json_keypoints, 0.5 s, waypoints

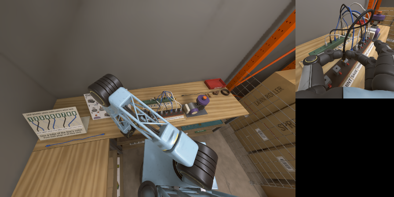R 483 218 156, 76 -61 -20, -63 -77 -5, 5, tips 0 -18 158, 30 95 176, 0 10 161, -30 95 176. Base. Head 3 53. Camera 13 209 1004, 60 3 -80, 5 -100 0
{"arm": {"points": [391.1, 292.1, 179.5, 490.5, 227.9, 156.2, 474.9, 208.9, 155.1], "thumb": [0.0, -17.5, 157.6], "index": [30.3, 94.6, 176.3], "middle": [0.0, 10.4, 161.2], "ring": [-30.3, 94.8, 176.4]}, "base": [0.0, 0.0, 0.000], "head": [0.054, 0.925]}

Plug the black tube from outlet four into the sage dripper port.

{"arm": {"points": [419.4, 263.9, 144.9, 516.9, 197.0, 122.3, 504.3, 181.6, 122.2], "thumb": [0.0, -0.6, 146.7], "index": [30.3, 94.6, 176.4], "middle": [0.0, -14.7, 144.2], "ring": [-30.3, 93.8, 176.3]}}
